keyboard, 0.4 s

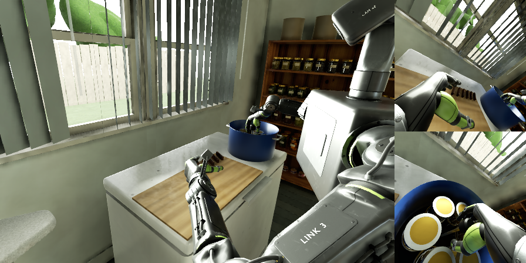R 336 402 1140, 2 100 3, -42 -2 91, 46, tips 15 17 124, 24 77 125, 6 77 125, -10 40 66, -21 39 60. L 52 367 681, 57 20 80, 81 1 -58, 89, tips 15 6 124, 21 -97 127, 4 -100 125, -12 -100 121, -27 -96 106. Base. Camera 527, 1 34 94, 100 -4 0

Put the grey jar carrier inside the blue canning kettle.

R> r24 z4 thumb 0 -2 0 index -1 2 1 middle 0 2 0
